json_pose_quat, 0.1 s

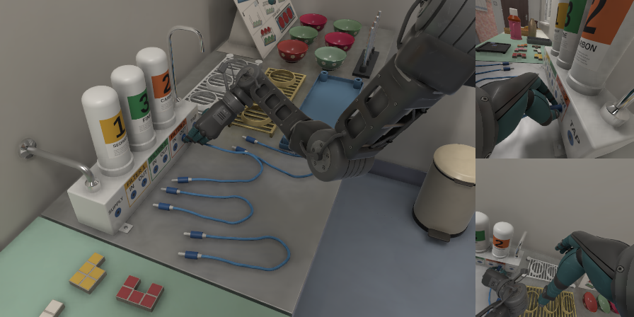R 459 -32 405, 8 5 -100, 96 -26 6, 96, tips 15 -12 123, 21 106 124, 4 106 125, -13 107 122. L 570 110 57, 67 4 -74, 5 -100 0, 0, tips 12 -39 122, 15 -63 126, 7 -45 62, -10 -43 55. Base. Camera 94 859 737, 31 -69 -65, -91 -41 0
{"right": {"position": [0.459, -0.032, 0.405], "rotation": [0.005, 0.794, 0.606, 0.047], "gripper": 0.096, "thumb": [0.015, -0.012, 0.123], "index": [0.021, 0.106, 0.124], "middle": [0.004, 0.106, 0.125], "ring": [-0.013, 0.107, 0.122]}, "left": {"position": [0.570, 0.110, 0.057], "rotation": [0.011, -0.933, -0.023, -0.359], "gripper": 0.000, "thumb": [0.012, -0.039, 0.122], "index": [0.015, -0.063, 0.126], "middle": [0.007, -0.045, 0.062], "ring": [-0.010, -0.043, 0.055]}, "base": [0.000, 0.000, 0.000]}

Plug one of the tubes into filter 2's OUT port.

{"right": {"position": [0.461, -0.033, 0.406], "rotation": [0.006, 0.794, 0.607, 0.047]}, "left": {"position": [0.568, 0.110, 0.057], "rotation": [0.006, -0.931, -0.019, -0.364], "thumb": [0.019, -0.065, 0.109], "index": [0.022, -0.029, 0.110], "ring": [-0.010, -0.043, 0.056]}}
